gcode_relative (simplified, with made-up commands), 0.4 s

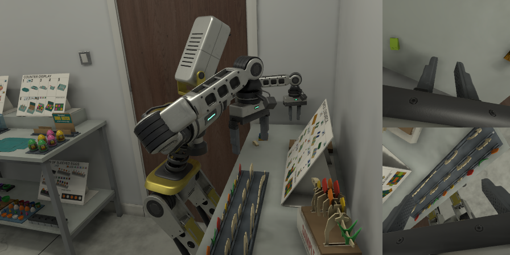R 340 -259 298, 0 0 -100, -41 -91 0, 110. L 337 582 83, -1 -1 -100, -91 -40 1, 29. Base. Camera 567 -1038 651, -44 83 -34, 90 43 -10

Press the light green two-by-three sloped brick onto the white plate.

T2 G91 G1 X72.0 Y43.0 Z-24.7 A0.0 B0.0 C6.7 S28.7
